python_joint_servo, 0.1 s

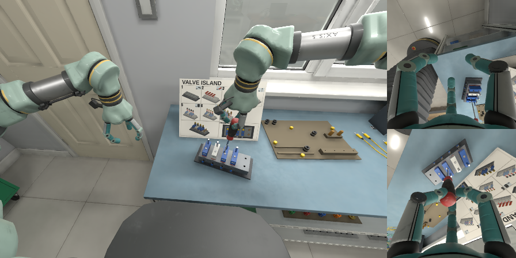R joints 118 26 -110 107 -103 89 -142, 489 -96 1044, 15 1 -99, 96 22 15, 21, tips 0 -17 147, 16 9 146, -16 11 147. L joints 88 54 -80 111 -130 122 31, 457 278 980, 0 1 -100, 96 27 0, 62, tips 0 39 147, 34 -19 146, -34 -20 146. Torso joints 357. Base. Head 5 46. Camera 107 8 1393, 69 6 -72, 8 -100 0
right.servo_j([2.054, 0.462, -1.914, 1.870, -1.792, 1.546, -2.486])
right.gripper.move(0.021)
right.move_thumb(0.000, -0.017, 0.147)
right.move_index(0.016, 0.009, 0.146)
right.move_middle(-0.016, 0.011, 0.147)
left.servo_j([1.540, 0.935, -1.404, 1.944, -2.272, 2.123, 0.549])
left.gripper.move(0.062)
left.move_thumb(0.000, 0.039, 0.147)
left.move_index(0.034, -0.019, 0.146)
left.move_middle(-0.034, -0.020, 0.146)
torso.move(0.357)
base.move(0.000, 0.000, 0.000)
head.move(0.082, 0.798)

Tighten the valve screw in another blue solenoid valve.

right.servo_j([2.059, 0.437, -1.920, 1.844, -1.783, 1.564, -2.504])
right.gripper.move(0.018)
right.move_thumb(0.000, -0.016, 0.146)
right.move_middle(-0.014, 0.010, 0.146)
